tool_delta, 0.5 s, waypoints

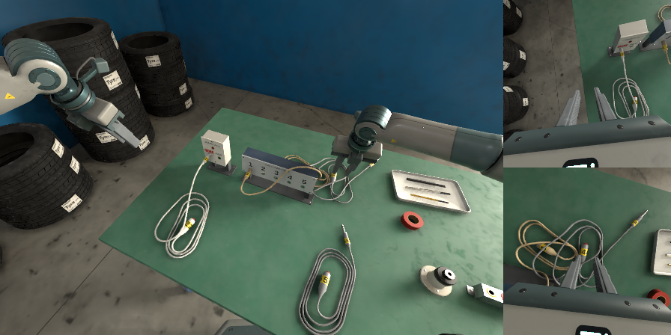R 319 583 499, 6 97 22, 96 1 -29, 31. L -351 408 466, 8 94 33, 91 7 -40, 34. Base. Camera 653, 0 75 66, 100 0 0

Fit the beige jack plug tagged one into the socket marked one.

R518493548517488511500 L500500500 B500500500
